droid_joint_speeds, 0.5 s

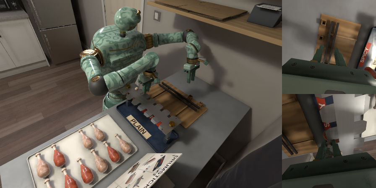R joints 108 24 -79 110 -125 130 42, 427 -69 186, -3 -3 -100, -2 -100 3, 21. L joints 120 49 -95 107 -122 105 23, 544 231 196, 26 -1 -97, -2 -100 0, 36. Torso joints 241. Base. Camera 865 -545 754, -52 52 -68, 66 75 6

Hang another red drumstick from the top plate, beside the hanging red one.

[-0.01, 0.14, -0.02, 0.08, 0.01, -0.01, -0.06, 0.84, 0.00, 0.00, 0.00, 0.00, 0.00, 0.00, 0.00, 0.67, 0.000, 0.000, 0.000, 0.000]
